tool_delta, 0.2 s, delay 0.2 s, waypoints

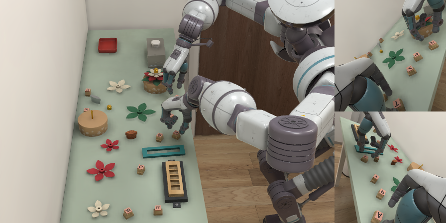R 38 1055 1569, 0 100 0, -67 0 -75, 18, tips 21 31 153, 23 84 154, 9 54 93. L 38 1066 1324, -1 100 1, 84 1 -54, 17, tips 22 -32 153, 23 -84 155, 8 -54 93. Base. Camera 1920, 0 60 80, 100 -1 0

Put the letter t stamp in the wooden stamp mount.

R501501500500500500499t500499500i500500500m500500500 L504501516500500500501t500500500i500499500m500500500 B500500500
